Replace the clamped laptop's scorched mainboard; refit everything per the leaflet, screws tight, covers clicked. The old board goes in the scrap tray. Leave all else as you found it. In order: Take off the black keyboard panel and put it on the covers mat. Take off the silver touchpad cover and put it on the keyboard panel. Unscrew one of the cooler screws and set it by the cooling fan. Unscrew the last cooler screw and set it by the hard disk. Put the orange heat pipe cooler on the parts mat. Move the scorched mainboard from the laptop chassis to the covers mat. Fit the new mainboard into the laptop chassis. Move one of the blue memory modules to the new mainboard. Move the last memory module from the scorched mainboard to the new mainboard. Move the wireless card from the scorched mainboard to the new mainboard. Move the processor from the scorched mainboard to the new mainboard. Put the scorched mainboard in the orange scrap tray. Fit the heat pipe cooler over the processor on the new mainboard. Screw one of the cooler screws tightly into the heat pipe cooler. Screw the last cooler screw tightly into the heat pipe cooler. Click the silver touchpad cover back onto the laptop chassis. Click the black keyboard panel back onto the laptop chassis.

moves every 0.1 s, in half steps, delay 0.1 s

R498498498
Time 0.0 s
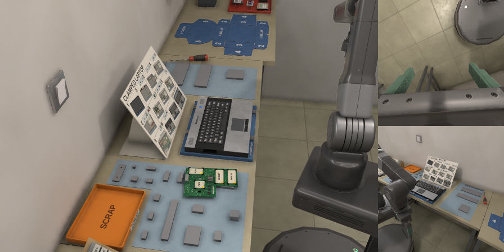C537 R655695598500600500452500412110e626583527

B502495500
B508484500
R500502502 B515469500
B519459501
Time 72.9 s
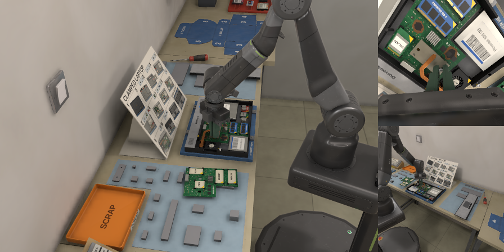C537 R521726539501600500571500429006e569591519

R500498500500388500500
R500498500500388500500
R502498500498388500500
R502498500498388500500
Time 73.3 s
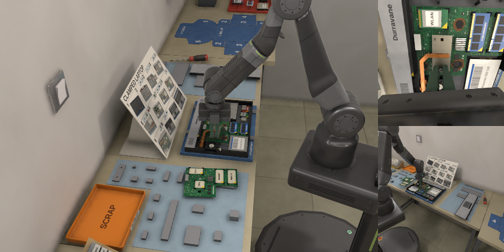C537 R521726539501600501600499505007e569591519

R502498500500388502500
R502498500500388502500
R502498500500388500500
R502498500500396500500
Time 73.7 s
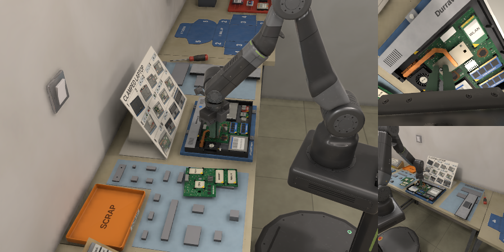C537 R521726539500600500563500578007e569591519

R502498500500434500500
hold
hold
hold
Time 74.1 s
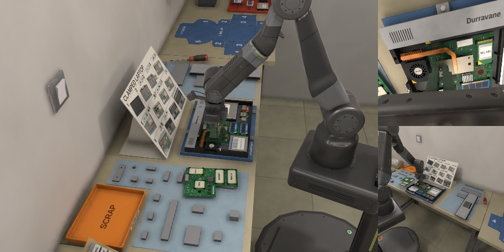C537 R521726539500600500528500596007e569591519

R502498500500500500510
hold
hold
hold
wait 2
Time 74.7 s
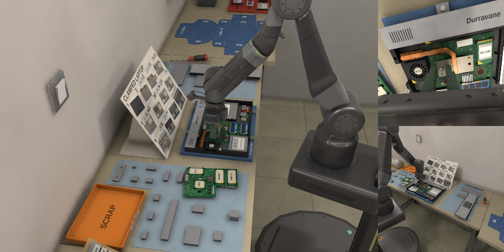C537 R521726539500600500528500596017e569591519

R502498500500524500500
R502498500500568500500
R502498500500600502500
R502498500500612502500
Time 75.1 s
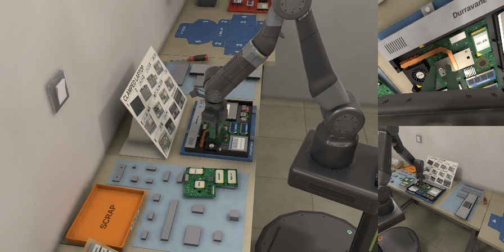C537 R521725539500600500558500582017e569590519

R502498500500612500500
R502498500500612500500
R502500500500612500500
R502498500500612500500
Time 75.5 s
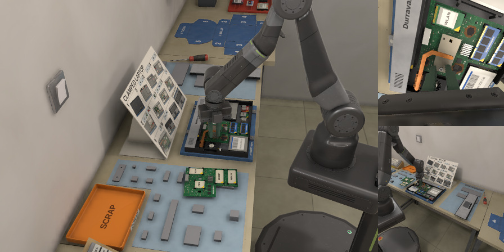C537 R521725539500600500599500512017e570590519

R502498500500612500500
R502498500500612500500
R502500500500612500500
R502500500500612500500
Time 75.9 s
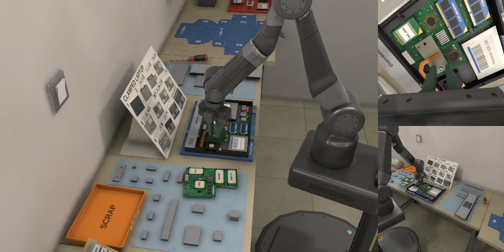C537 R521725539500600500575500434017e570590519

R502500500500612500500
R502498500500612500500
R502498500500610500500
R502498500500610500500
